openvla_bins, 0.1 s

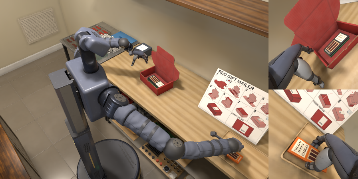R 539 348 1235, 4 71 70, 72 -51 47, 53, tips 15 11 125, 23 79 125, 6 79 125, -10 40 61, -21 40 55. L 41 -202 1662, 5 71 70, -95 25 -18, 96, tips 15 12 123, 23 -104 125, 6 -107 125, -10 -40 66, -22 -39 60. Base. Camera 1975, -5 -71 -70

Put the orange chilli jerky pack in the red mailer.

123 113 123 128 128 128 100 128 128 128 128 128 128 128 128 128 128 128 128 128 128 128 128 128 128 128 128 128 255 128 128 128 128 128 128 128 128 128 128 128 128 128 128 128 128 128 128
